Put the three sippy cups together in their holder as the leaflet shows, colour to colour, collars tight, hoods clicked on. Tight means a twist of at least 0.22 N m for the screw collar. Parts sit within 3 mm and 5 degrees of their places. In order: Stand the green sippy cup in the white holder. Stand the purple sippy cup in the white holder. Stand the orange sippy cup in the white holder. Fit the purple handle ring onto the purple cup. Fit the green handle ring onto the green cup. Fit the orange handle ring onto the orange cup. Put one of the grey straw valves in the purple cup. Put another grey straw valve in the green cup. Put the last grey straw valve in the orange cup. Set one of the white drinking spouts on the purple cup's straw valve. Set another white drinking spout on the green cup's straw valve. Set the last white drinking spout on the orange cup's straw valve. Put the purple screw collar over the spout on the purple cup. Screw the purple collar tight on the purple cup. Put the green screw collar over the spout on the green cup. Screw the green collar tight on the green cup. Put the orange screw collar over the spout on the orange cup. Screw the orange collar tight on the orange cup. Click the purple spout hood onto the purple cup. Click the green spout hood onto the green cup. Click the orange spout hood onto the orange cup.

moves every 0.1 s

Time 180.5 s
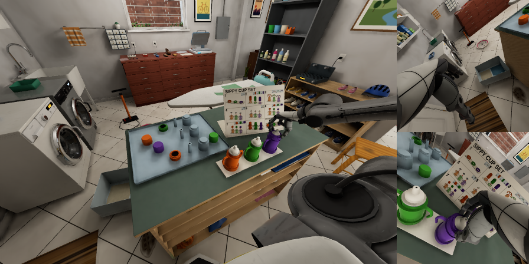C540 R602612383500600501461499592045t514520634i526580635m507581633r489544566e634516288 L341583253500600500545500411104t509510633i525388635m506387635r489387631e366580158 E473540

R501509498498525500500t500508499m500498501r500500497
R502509499499527500500t500507499m500499501r500501497
R502509499499527500500t500506499i500498499
R501509499499534500500t500504500i500498500m500500502r500502499
R501509499499545500500t500504500i500499500r500501501
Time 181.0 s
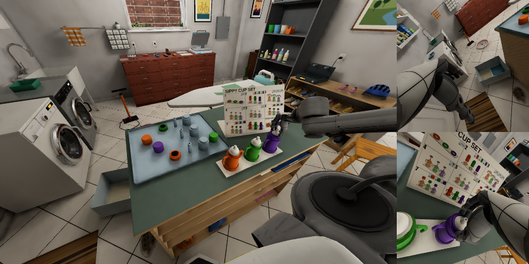C540 R602612383501600502517498599045t513519634i526580635m507581633r489545563e636520287 L341583253500600500545500411104t509510633i525388635m506387635r489387631e366580158 E473540

R501509500499551501500t500507499i500497500m500499501
R501509500498553501500t500508499r499500500
R501509500498549500500t500507499
R501509499498542500500t500507500r500500499
R501506499498528500500t500503500i500499500
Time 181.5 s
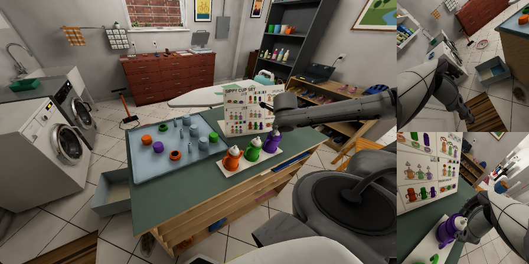C540 R602612383500600502586499552045t513519634i526580635m507581633r489545563e632525304 L341583253500600500545500411104t509510633i525388635m506387635r489387631e366580158 E473540

R501501499498512500500t500500499i500500501m500500501r501500501
R501497499t500499500i500501500m500501500r500500501
R501492499t500501500i499500500m500502501r500499504
R501491499499491500500i500501500m500500502r500499506
R500494498500476500500t500502500i499500500m500502502r500498507
